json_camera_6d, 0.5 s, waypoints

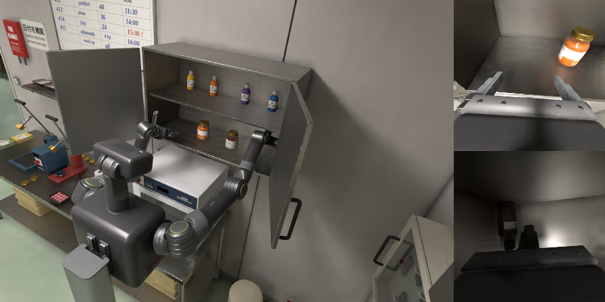R 251 -65 1453, 43 1 90, -85 -34 41, 0. L -325 -109 1449, 36 -1 93, 89 31 -34, 110. Camera 2194, 10 -86 -51
{"right": {"position": [0.251, -0.065, 1.453], "rotation": [-0.314, 0.939, 0.141, -0.846, -0.344, 0.407], "gripper": 0.000}, "left": {"position": [-0.325, -0.109, 1.449], "rotation": [0.282, -0.951, -0.124, 0.888, 0.307, -0.341], "gripper": 0.110}}

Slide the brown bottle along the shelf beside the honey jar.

{"right": {"position": [0.249, -0.061, 1.433], "rotation": [-0.282, 0.929, 0.239, -0.798, -0.366, 0.478], "gripper": 0.040}, "left": {"position": [-0.325, -0.109, 1.449], "rotation": [0.282, -0.951, -0.125, 0.888, 0.308, -0.341], "gripper": 0.110}}
